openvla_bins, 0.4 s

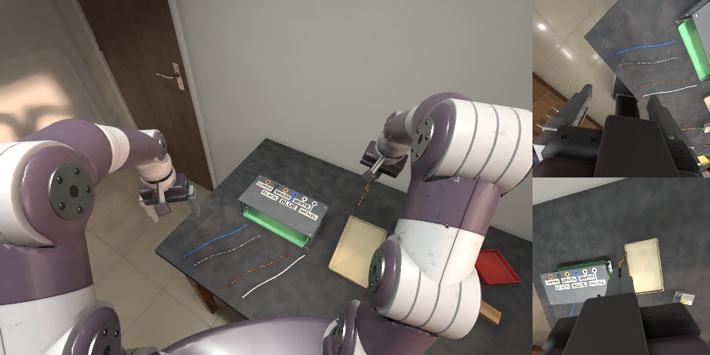R 307 -4 714, 9 44 89, 85 44 -30, 3. L -234 92 642, 0 68 73, 99 -11 10, 94. Base. Camera 1635, 0 -68 -74

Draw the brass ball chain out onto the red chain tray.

199 149 110 124 138 122 0 128 128 128 128 128 128 255 128 128 128
